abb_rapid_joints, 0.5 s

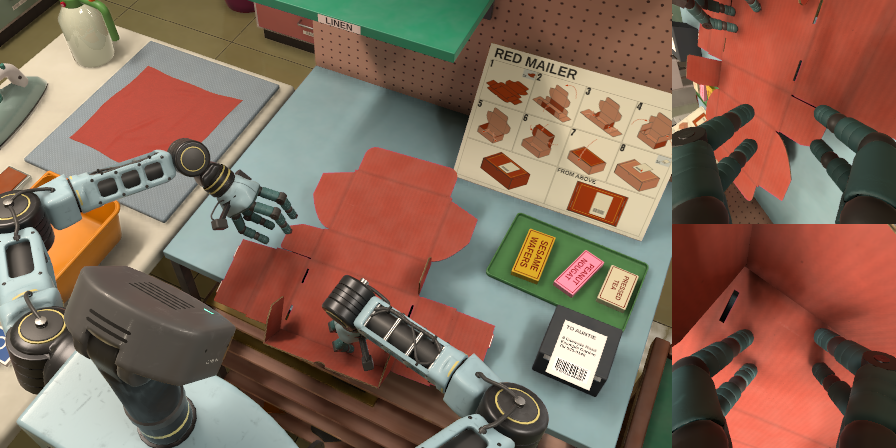R joints 67 31 -87 110 52 -85 -50, 448 -54 841, 28 1 -96, -61 77 -17, 52, tips 18 -34 131, 19 34 131, -19 35 131, -19 -34 131. L joints 76 61 -83 92 118 -56 -56, 533 182 938, 17 -66 -73, -18 71 -68, 51, tips 18 34 131, 19 -34 131, -19 -34 131, -19 34 131. Torso joints 678. Base. Camera -118 -341 2011, 52 31 -79, 48 -88 -3
T_ROB_R: MoveAbsJ [66.9,30.6,-86.7,109.7,52.3,-84.6,-49.9], vmax, fine, tool0;
T_ROB_R: g_MoveTo 51.9;
T_ROB_R: Set_thumb [18.1,-34.2,130.8];
T_ROB_R: Set_index [18.6,33.9,130.8];
T_ROB_R: Set_middle [-18.6,35.5,131.5];
T_ROB_R: Set_ring [-18.6,-34.4,131.0];
T_ROB_L: MoveAbsJ [75.9,60.8,-83.4,92.4,118.0,-56.3,-56.5], vmax, fine, tool0;
T_ROB_L: g_MoveTo 51.2;
T_ROB_L: Set_thumb [18.4,33.7,130.8];
T_ROB_L: Set_index [18.6,-33.7,130.9];
T_ROB_L: Set_middle [-18.6,-33.8,130.9];
T_ROB_L: Set_ring [-18.6,33.8,131.0];
Set_torso [678.1];
Set_base [0.0,0.0,0.0];

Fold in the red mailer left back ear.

T_ROB_R: MoveAbsJ [66.2,31.0,-87.3,109.9,50.8,-83.3,-49.4], vmax, fine, tool0;
T_ROB_R: g_MoveTo 53.0;
T_ROB_R: Set_thumb [18.6,-33.3,130.9];
T_ROB_R: Set_index [18.6,35.3,132.3];
T_ROB_R: Set_middle [-18.6,34.6,131.6];
T_ROB_R: Set_ring [-18.6,-34.0,131.0];
T_ROB_L: MoveAbsJ [68.0,51.1,-83.2,72.6,123.5,-49.0,-67.3], vmax, fine, tool0;
T_ROB_L: g_MoveTo 51.8;
T_ROB_L: Set_thumb [18.4,33.8,130.5];
T_ROB_L: Set_index [18.6,-33.7,131.0];
T_ROB_L: Set_middle [-18.6,-34.1,130.9];
T_ROB_L: Set_ring [-18.6,34.6,131.1];
Set_base [0.1,0.0,0.0];
